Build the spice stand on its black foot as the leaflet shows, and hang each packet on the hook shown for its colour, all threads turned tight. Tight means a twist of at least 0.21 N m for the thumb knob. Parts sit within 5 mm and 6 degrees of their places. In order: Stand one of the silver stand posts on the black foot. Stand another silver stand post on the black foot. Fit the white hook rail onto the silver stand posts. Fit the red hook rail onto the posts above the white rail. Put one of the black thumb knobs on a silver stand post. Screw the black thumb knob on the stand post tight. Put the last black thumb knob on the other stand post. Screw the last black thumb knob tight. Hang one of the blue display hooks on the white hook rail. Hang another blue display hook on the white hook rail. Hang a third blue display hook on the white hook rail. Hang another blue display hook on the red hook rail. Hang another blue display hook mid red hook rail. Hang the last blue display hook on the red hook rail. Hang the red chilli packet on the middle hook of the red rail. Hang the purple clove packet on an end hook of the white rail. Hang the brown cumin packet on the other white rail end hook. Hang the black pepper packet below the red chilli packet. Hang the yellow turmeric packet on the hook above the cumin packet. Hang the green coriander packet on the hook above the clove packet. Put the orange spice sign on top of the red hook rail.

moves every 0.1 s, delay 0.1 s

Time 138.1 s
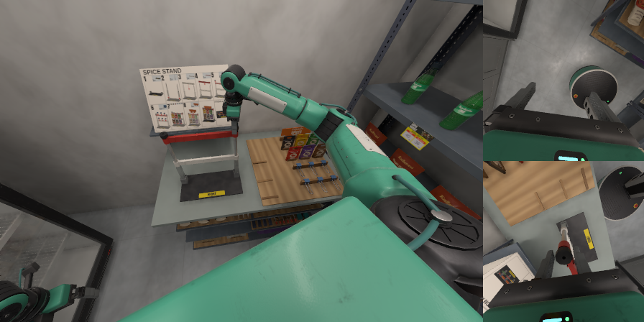C549 R491612395500600502499502400039e575579357 L369669248500600500590500544110e347563174 E474549

R501499498500444500500
R502500499500444500500e502493501
R502499499500444500500
R502499500500444500500
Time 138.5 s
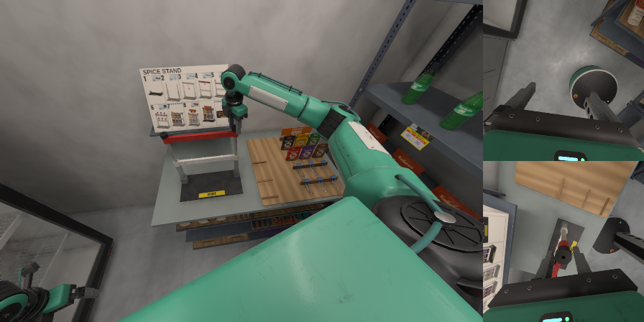C549 R491611395499600501577502436039e576576358 L369669248500600500590500544110e347563173 E474549

R501499499500444500500
R501500499501444500500e498493502
R501499499501444500500
R502499499500444499500
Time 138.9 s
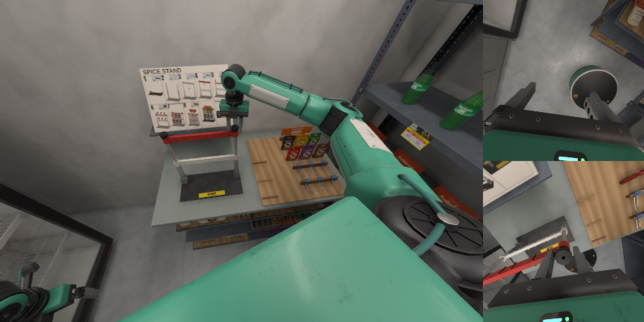C549 R491611395499600501599501511039e577573358 L369669248500600500590500544110e347563173 E474549

R502499499500444499500
R501499499500444500500e499495501
R501499499500443500500
R501499499500443500500
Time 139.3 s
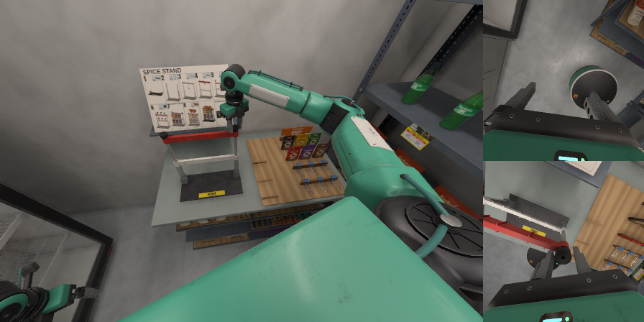C549 R491611395499600501569500573039e577572358 L369669248500600500590500544110e347563173 E474549

R501500499500444500500
R501499499501444500500e499494501
R502499499501444500500
R502499499501444500500
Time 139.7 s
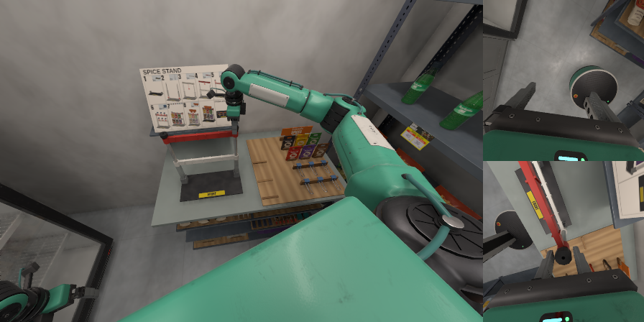C549 R491611394500600501484499599039e577570358 L369669248500600500590500544110e347563174 E474549

R502500499500444499500
R501499500500444499500e499493501
R501499500500444500500
R501499500500444500500
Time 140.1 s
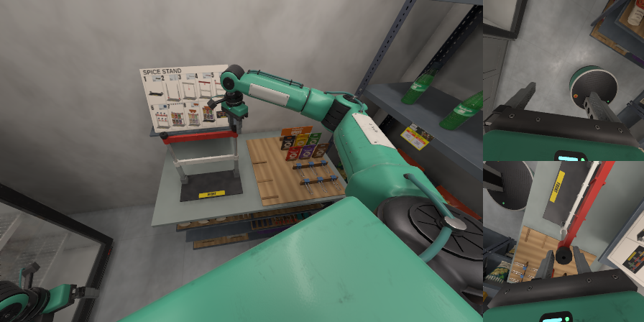C549 R491611395501600501418500557039e577568359 L369669248500600500590500544110e347563174 E474549

R502500499500444500500
R502499499501443500500
R501499499501443500500e501497500
R501499499500444500500
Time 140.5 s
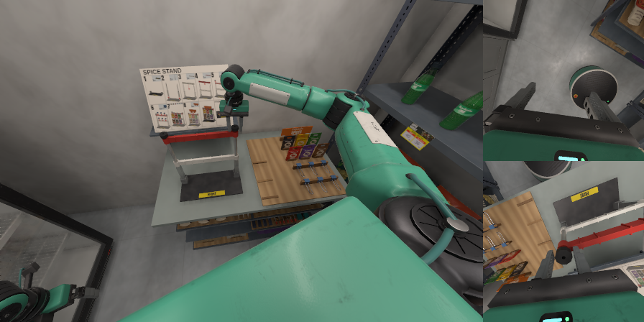C549 R491611395500600502402501480039e578567359 L369669248500600500590500544110e347563173 E474549

R501499499500446500500
R502499499500462500500
R502499499500483500500
hold
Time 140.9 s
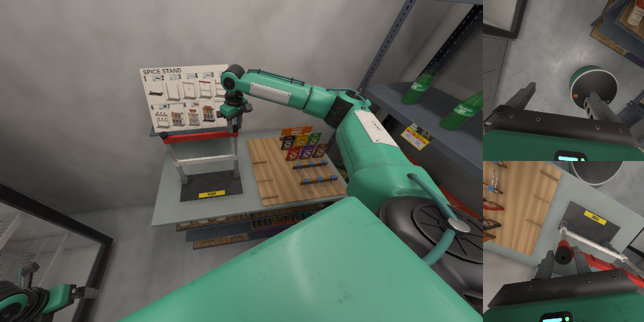C549 R491611395500600502431501427039e578567359 L369669248500600500590500544110e347563173 E474549

R501499500500500500461
hold
hold
hold
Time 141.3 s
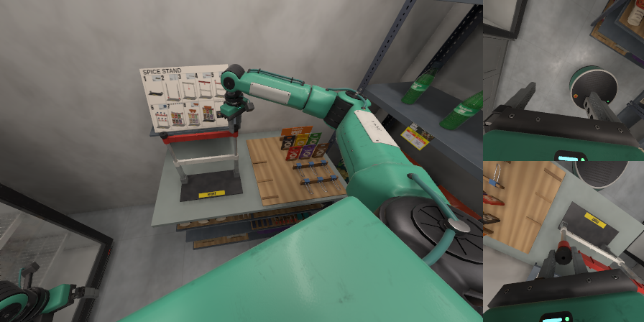C549 R491611395500600502434501425031e578567359 L369669248500600500590500544110e347563173 E474549

R501500499501502500500
R501500499500518500500e500498500
R502500499500540500500
R502500499500553500500
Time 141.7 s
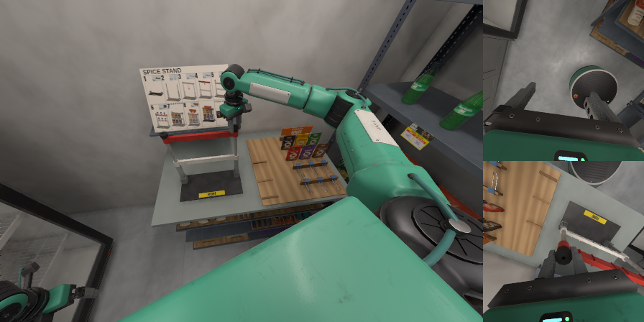C549 R491611395500600502416501446031e578566359 L369669248500600500590500544110e347563174 E474549

R501500499500555501500
R501500500500556501500
R501500500500556501500e498503500
R502500499500556501500
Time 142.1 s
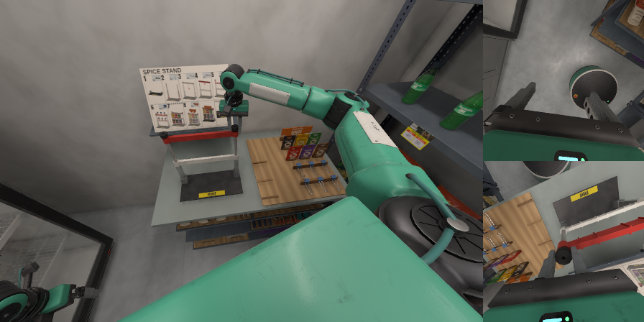C549 R491611395501600502403500522031e577568359 L369669248500600500590500544110e347563173 E474549

R502500499500556501500
R501500499500556501500
R501500500500557501500e499501500
R501500500500557501500
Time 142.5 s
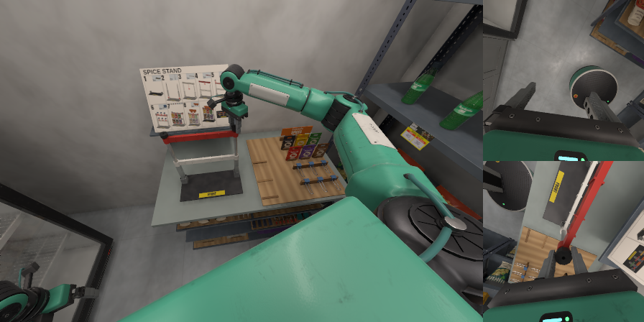C549 R491611395501600501449500586031e577569359 L369669248500600500590500544110e347563174 E474549

R502500499500556501500
R502500499500556501500
R501500499500556501500
R501500500500556501500
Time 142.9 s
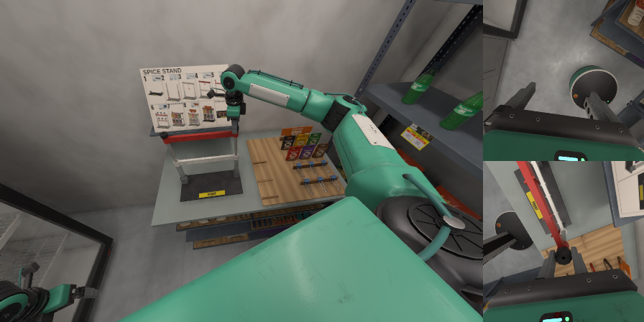C549 R491611395500600501517499599031e577570359 L369669248500600500590500544110e347563174 E474549

R501500500500556501500
R501500499500556500500e498503500
R501500499500556500500
R501500499500557501500
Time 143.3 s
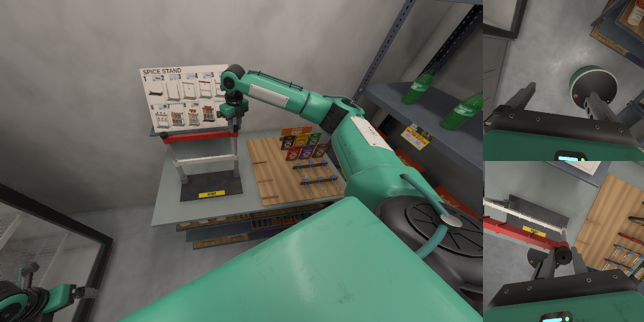C549 R491611395500600501588500548031e576573358 L369669248500600500590500544110e347563174 E474549

R502500499500557501500
R501500499500556501500e497504500
R501500500500556501500
R501500500500556501500
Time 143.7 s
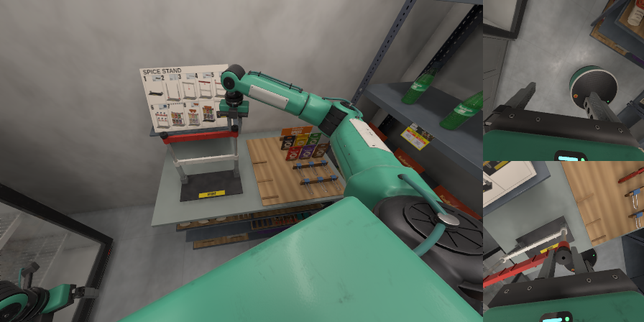C549 R491612395500600501595501469031e576575358 L369669248500600500590500544110e347563174 E474549

R501500500501556501500
R501500499501556501500e499506499
R501500500501556501500
R501500500501556501500
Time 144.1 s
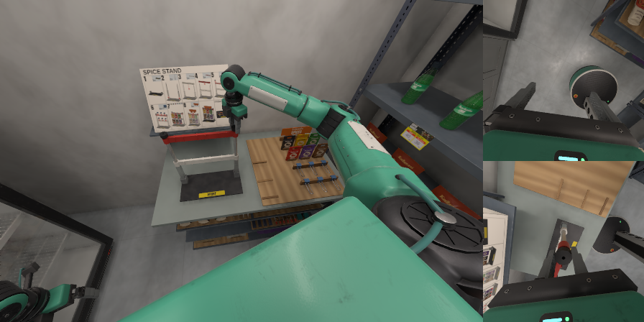C549 R491611395500600501544501410031e575577358 L369669248500600500590500544110e347563174 E474549

R501499500501555501500
R501499500501539501500e500503499
R501499500501517501500
hold
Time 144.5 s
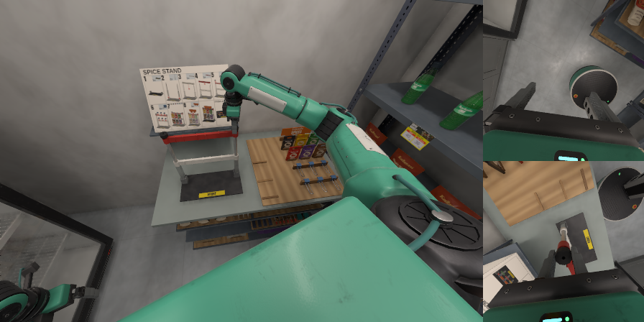C549 R491612395500600501491501400031e575579357 L369669248500600500590500544110e347563174 E474549

hold
R501499500501500501510
R501499500501500501508
hold
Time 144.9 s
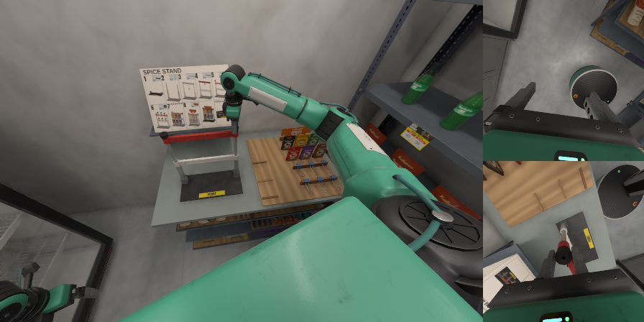C549 R491612395499600501491501400041e575579357 L369669248500600500590500544110e347563174 E474549

R502500499
R502500499501492500500
R502499499500471500500
R501499499500453500500
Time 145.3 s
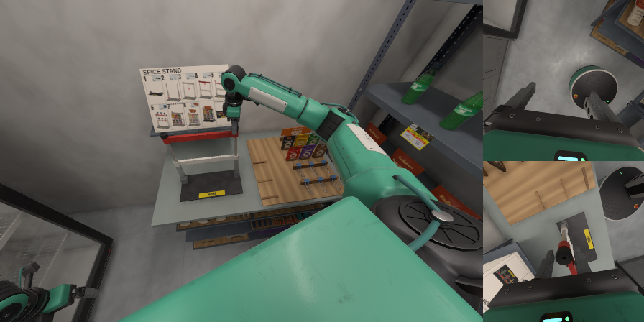C549 R491612395499600502508502400039e575579357 L369669248500600500590500544110e347563174 E474549

R501499499500445500500
R501500499500444500500e500492502
R502499499500444500500
R502499499500444500500
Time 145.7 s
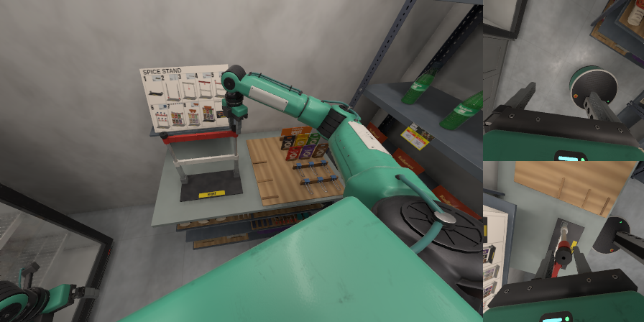C549 R491611395499600501577502436039e576576358 L369669248500600500590500544110e347563173 E474549

R502499499500443500500
R501499499501444500500e500494501
R501499499501444500500
R501499499500444500500
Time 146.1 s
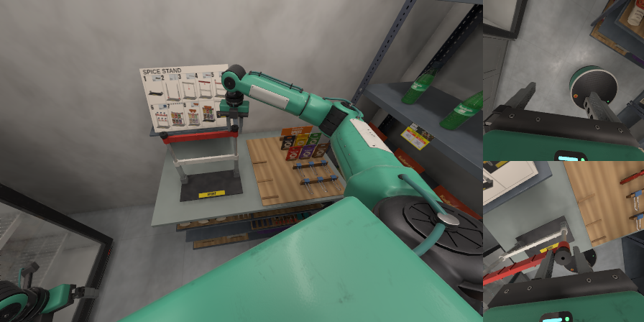C549 R491611395499600501599501511039e577574358 L369669248500600500590500544110e347563173 E474549

R501500499500444499500
R501499499500444500500e497493502
R501499499500443500500
R502499499500444500500
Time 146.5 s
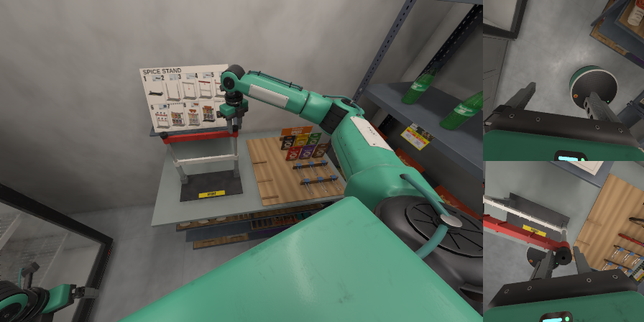C549 R491611395500600500568500573039e576572358 L369669248500600500590500544110e347563173 E474549

R502500498500444500500
R502499499500444500500e499494501
R502499500500443500500
R501499500500444500500
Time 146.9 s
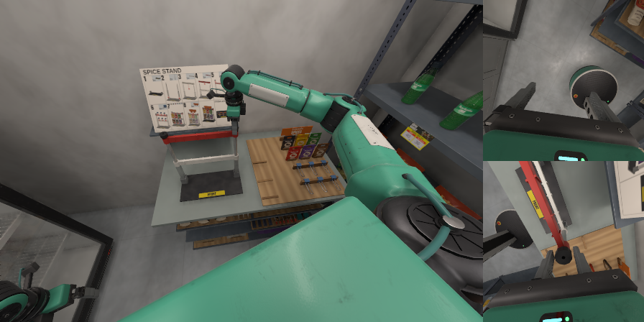C549 R491612395501600500484500599039e577570359 L369669248500600500590500544110e347563174 E474549

R501499499501444500500
R501499499501444500500
R502499499500444500500e499495501
R502500499500444500500
